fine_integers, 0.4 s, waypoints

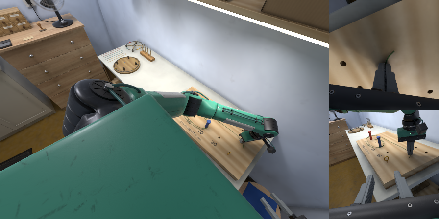R 429 -198 151, 30 91 -28, 95 -32 0, 41. L 630 3 49, 3 7 -100, -90 44 0, 1. Base. Camera 98 55 780, 34 46 -82, 80 -60 0
42882,-19795,15110,-16761,-12120,-12640,4052,62981,304,4904,-16227,26169,670,129,0,0,0

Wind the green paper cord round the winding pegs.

42866,-19730,15149,-16775,-12141,-12634,4052,59508,4000,6689,-17549,25312,709,14,2,1,2
